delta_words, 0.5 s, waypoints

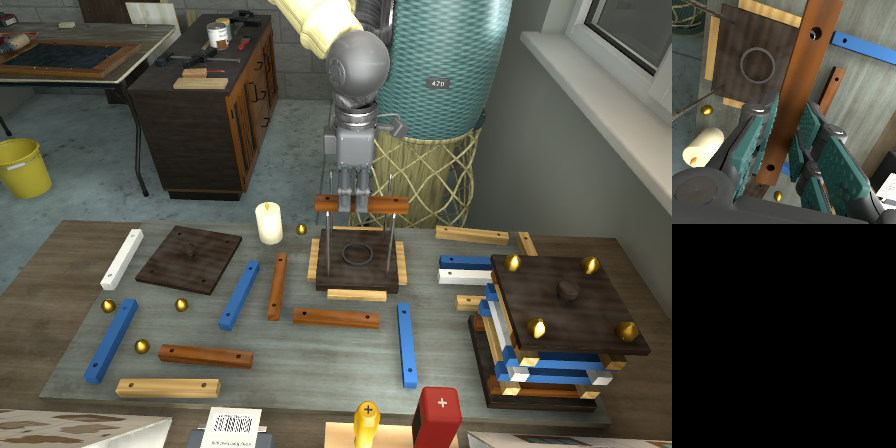R 31 446 569, 0 100 0, -5 0 -100, 21. Base. Camera 1514, 0 67 74, 100 0 0

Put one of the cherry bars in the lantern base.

R down 11 near 2 close 21 B500500500
